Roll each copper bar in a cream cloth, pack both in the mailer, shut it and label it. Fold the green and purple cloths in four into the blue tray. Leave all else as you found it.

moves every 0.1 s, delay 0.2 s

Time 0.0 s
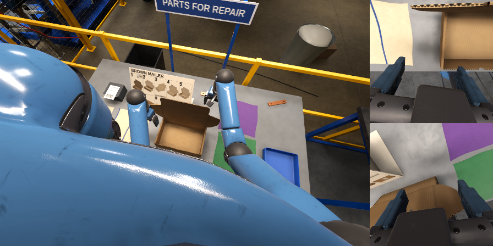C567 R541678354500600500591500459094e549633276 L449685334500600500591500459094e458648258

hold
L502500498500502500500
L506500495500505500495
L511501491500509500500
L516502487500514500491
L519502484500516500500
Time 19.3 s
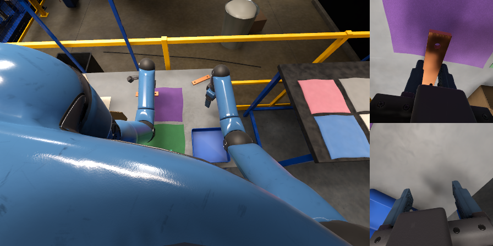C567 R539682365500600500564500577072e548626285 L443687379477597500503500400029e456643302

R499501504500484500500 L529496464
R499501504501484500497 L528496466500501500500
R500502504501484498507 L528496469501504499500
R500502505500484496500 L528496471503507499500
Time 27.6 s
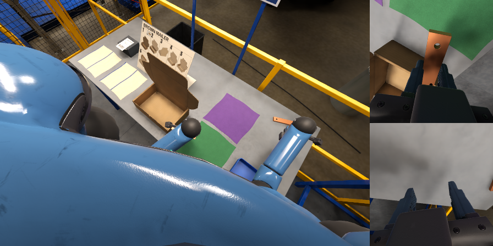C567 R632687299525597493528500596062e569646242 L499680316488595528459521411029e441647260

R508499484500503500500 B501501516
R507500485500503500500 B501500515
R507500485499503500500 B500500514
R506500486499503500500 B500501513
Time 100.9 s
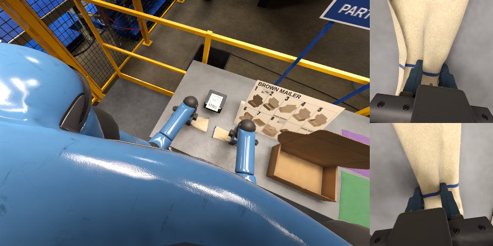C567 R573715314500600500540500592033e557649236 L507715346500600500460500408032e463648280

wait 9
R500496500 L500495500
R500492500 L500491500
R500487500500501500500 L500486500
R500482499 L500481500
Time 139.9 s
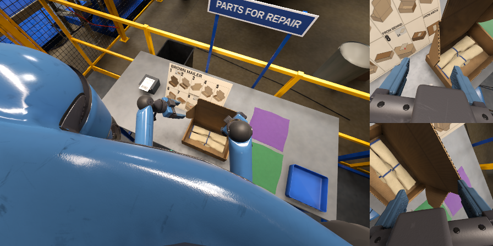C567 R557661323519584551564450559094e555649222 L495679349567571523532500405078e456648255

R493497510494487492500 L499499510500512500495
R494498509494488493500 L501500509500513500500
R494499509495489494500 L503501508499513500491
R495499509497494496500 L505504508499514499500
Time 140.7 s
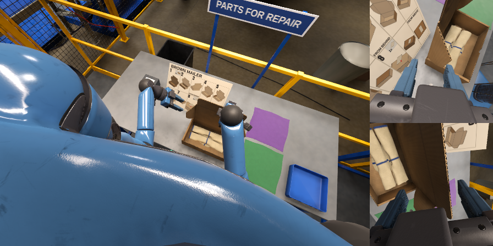C567 R551660332520587545536451579094e552648237 L497681357572569493490500400050e456649280

R499502507 L505511505500516497495
R500503504 L503507502500513498500
R500505502 L501503500500510499500
R500509500 L500501499500506499500
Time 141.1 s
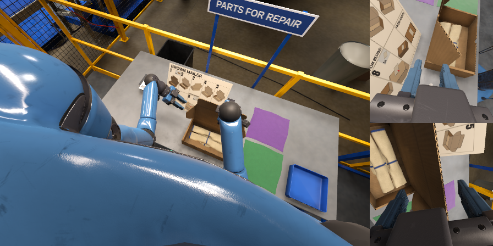C567 R550660335520587545536451579094e552648240 L499687360571565474466500406036e456646294

R500512500
R500509499
L500499500
hold
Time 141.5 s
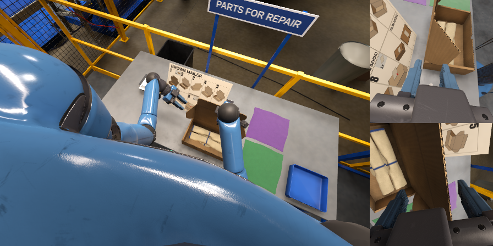C567 R550665336520587545536451579094e552648239 L499688360570564469459500409036e457644299

hold
R499500500501499500488
R499500499502499499462
R499500497503500499500
R499499497504500498460
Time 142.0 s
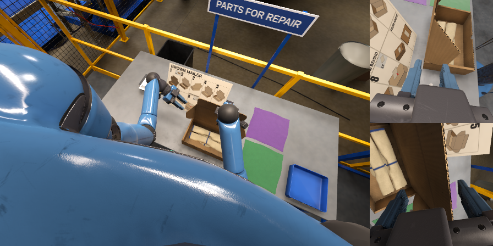C567 R550665336520587546536450579094e552648238 L499688360570564469459500409036e457644299

R499500497504499498460
R499501498504499498460
R499502498504500498460
R499504498504500498467
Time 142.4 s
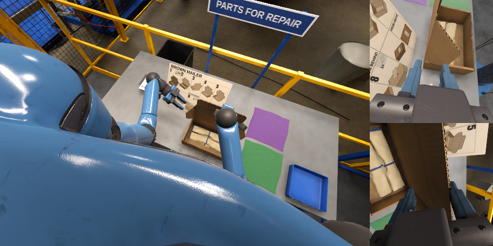C567 R550665335522583551534445576055e552649234 L499688360570564469459500409036e457644299

R500507498504500498500
R500511499504500497500
R501510501506500497497
R500510500507500497500
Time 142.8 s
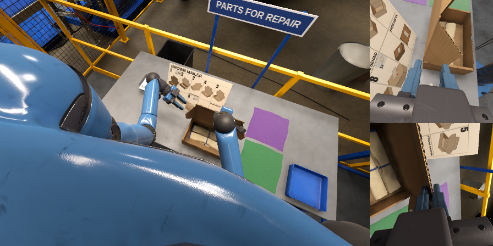C567 R550664335525578557532438572009e554649231 L500688361570564469459500409036e457644300

R500507499510500495504
R499507497512500494500
R500499500497500502500
hold
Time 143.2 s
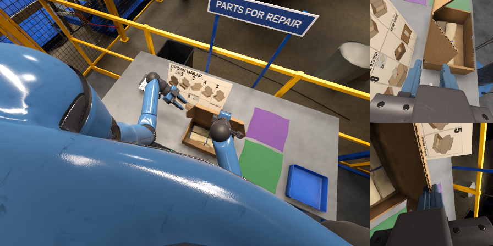C567 R549666333529569566528428563004e555649222 L499688360570564469459500409036e457644299

hold
hold
hold
R500502500
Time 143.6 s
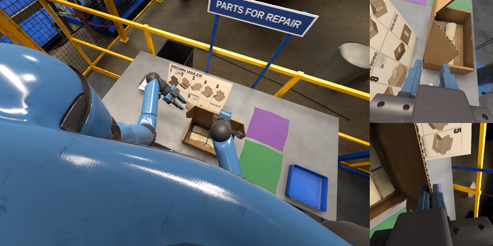C567 R549665333528571565529429565007e555649223 L500688360570564469459500409036e457644299

R500503500500500499500
R500504499502500498500
R500507499505500497500
R500510498509500496500
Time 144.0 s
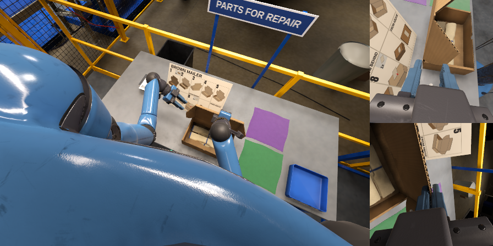C567 R549665334528571565529429564007e555649224 L499688360570564469459500409036e457644299

R500511497512500494500
R500511497512500494500
R500510497512500494500
R500509498513500494500
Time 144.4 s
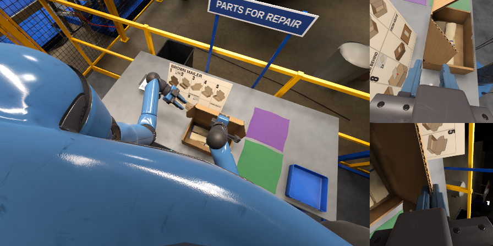C567 R549667333533559574524419554008e558649217 L500688360570564469459500409036e457644299

R500508498513500494500
R500508498513500494500
R500508498513500494500
R501508499513500494500
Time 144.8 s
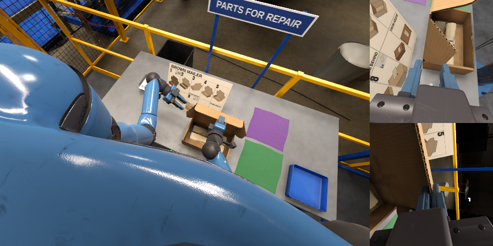C567 R548670331537540583516409537008e562648211 L500688360570564469459500409036e457644299

R501508499513500494500
R501508499513500494500
R501507499513500494500
R501507500513500494500
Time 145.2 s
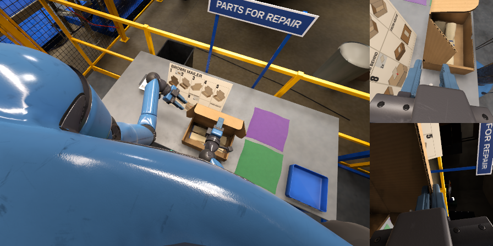C567 R548672331540519590508402518007e563647210 L500688360570564469459500409036e457644299

R501507500513500494500
R501507500513500494500
R501507500513500494500
R502507501513500494500
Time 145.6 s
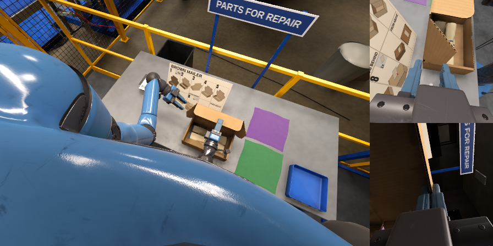C567 R548674331541497591499400497007e562648213 L500688360570564469459500409036e457644299

R502507501513500494500
R501507501513500494500
R501506501512500494500
R501505502511500495500
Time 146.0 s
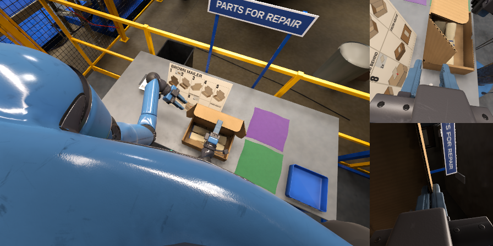C567 R548677331540475588490403477007e558649220 L500688360570564469459500409036e457644299

R501505502510500496500
R501503501507500497500
R501502501504500498500
hold
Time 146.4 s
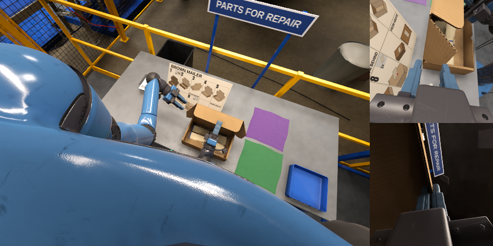C567 R548679331537457582482410461007e552649231 L499688360570564469459500409036e457644299

R500501500
hold
hold
R500501500497500501505
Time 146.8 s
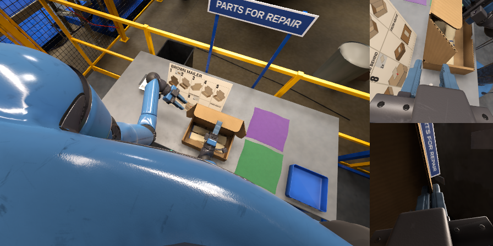C567 R548679332536453581481412457007e550649234 L499688360570564469459500409036e457644299

R500500499493500503515
R499497496489500505500
R498495494485500507521
R498494492484500507500
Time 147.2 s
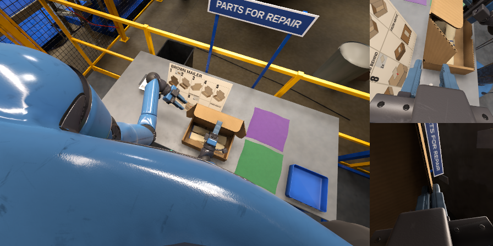C567 R548679331538460584483408464013e552649230 L500688360570564469459500409036e457644298

R498493491484499507503
R499492490484499507500
R500491489485500507504
R501491488485500507500
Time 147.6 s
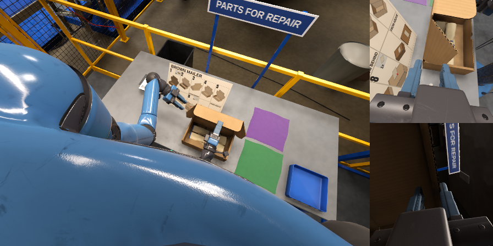C567 R548676328540486590494401487032e560649216 L499688360570564469459500409036e457644299

R502492488484500507500
R504493489485498508500
R505494489487497510500
R507494488488496511500
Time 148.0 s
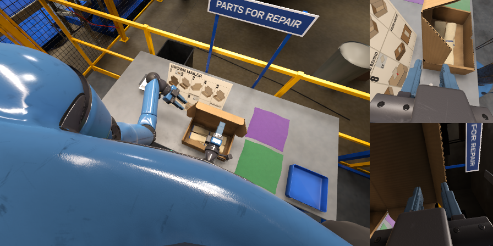C567 R548672323540513591505401512036e567646206 L499688360570564469459500409036e457644299

R508494488488495512500
R509495487488495512500
R511496487488495511500
R512498488488495511500
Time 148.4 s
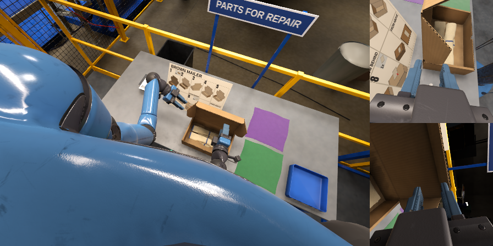C567 R551669318529536588521407531036e570643196 L499688360570564469459500409036e457644299

R513499489489495512500
R513501491491495511500
R514503492493496510500
R517504492494496509500
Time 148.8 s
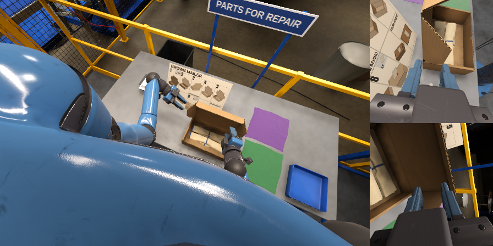C567 R557669312515555582533419548036e562640186 L499688360570564469459500409036e457644299

R518505493494495509500
R518506494494495509500
R519506494494496509500
R520507495494496509500
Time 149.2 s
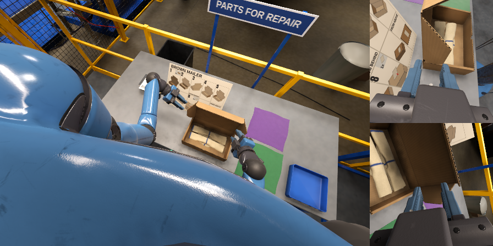C567 R565671309501564577540429558036e547640186 L499688360570564469459500409036e457644299

R520508495494495509500
R519508496494495510500
R519508496493495510500
R520508498492495511500
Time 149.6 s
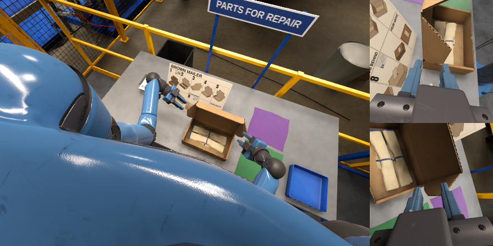C567 R574674307487569571545441567036e538643197 L500688360570564469460500409036e457644299

R521509500491494513500
R521510502491494514500
R521510504491494513500
R519511507491493513500
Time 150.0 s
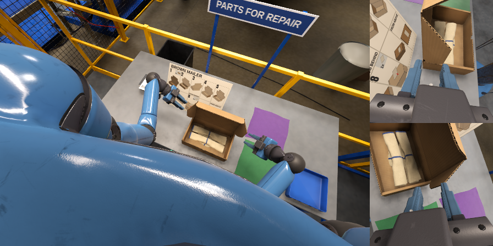C567 R583678306468573560548458577036e543648214 L500688360570564469460500409036e457644299

R516511510491493513500
R512511514490494513500
R508511516491494513500
R506510517492494512500
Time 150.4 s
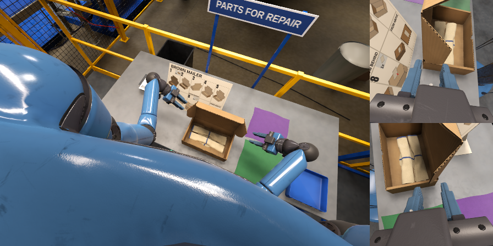C567 R590683310447571546547479586036e559649229 L499688360570564469460500409036e457644299

R506509516493495510500
R505507512495497507500
R503504508497499504500
R501501503498499502500
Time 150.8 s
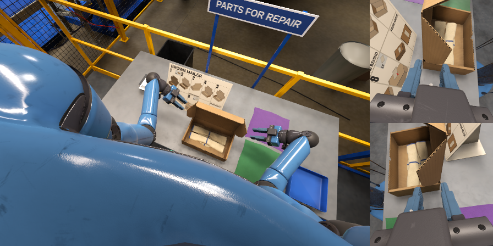C567 R593687317432565533541497591036e573645242 L499688360570564469460500409036e457644298

hold
hold
hold
R496499506499500500500 L507499501498500501500
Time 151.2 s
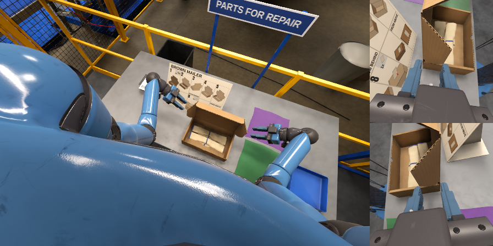C567 R594688318429564530540501592036e577644246 L499688360570564469459500409036e457644299

R492497511496501501500 L514497501496500502500
R487496515494501502500 L520496501494500503500
R484496516493500503505 L523497499492500503505
R485497512495500502500 L519498497495500502500
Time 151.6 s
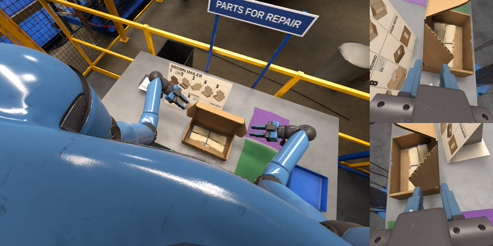C567 R591687322429564528541505591036e577643248 L504687360569564466460495409036e458644300

R487498507499500500504 L513498495499500501503
R488499503 L510499493
R488499502 L509499493
R489500501 L509499494501500499500
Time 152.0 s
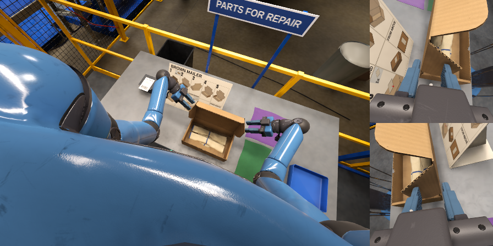C567 R585686326428565525540510591041e576643250 L511686359567564462460489409040e461643302

R491500502501500500505 L508500494501500499505
R491500502502500500500 L507500493501500499500
R491500501502500500507 L507500493501500499507
R492500499 L506500494501500499500
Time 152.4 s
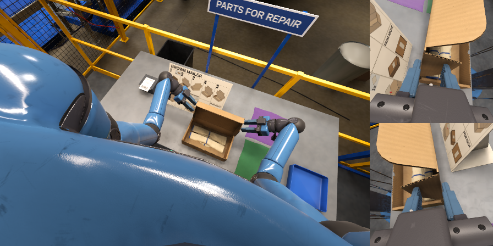C567 R580686327428564525540509591040e574644250 L515686356567564463459490409039e462644300

R493500499501501499500 L504500494501499499500
R494500499 L502499495
R496500499501500500500 L502499497501500500500
hold
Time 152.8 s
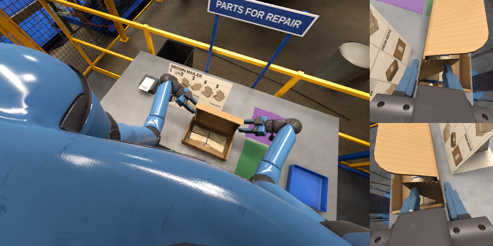C567 R577686327429565527541507591047e571645247 L517686354568564464460492409046e461645296

R499500500 L501500500500500500504
L500500500
hold
hold
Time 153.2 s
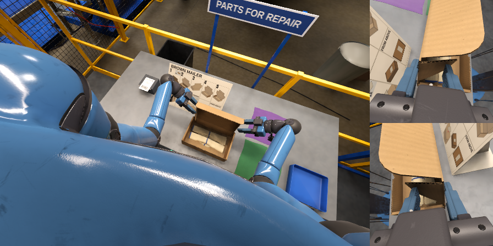C567 R577686327429564527541506591047e571645247 L517686353568564465460493409046e462645296

L500500499500500500504
L500500499500500500504
hold
L500500500500500500497
hold
